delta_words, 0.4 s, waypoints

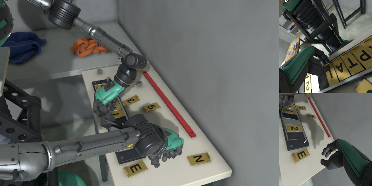R 51 534 457, 3 100 3, 52 -4 85, 11, tips 15 34 124, 23 59 125, 6 59 125, -10 40 66, -22 39 59. L -119 580 711, -1 100 -1, 94 2 33, 7, tips 15 -37 124, 23 -59 125, 6 -59 125, -10 -43 56, -22 -42 51. Camera 608, 0 57 82, 100 0 0

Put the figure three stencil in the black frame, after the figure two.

R left 4 down 1 away 31 cw 2 close 1t500500500i500500500m500500500r500500500l500500500 L left 1 up 20 away 5 ccw 2 open 1t500501500i500500500m500500500r500501502l501500500
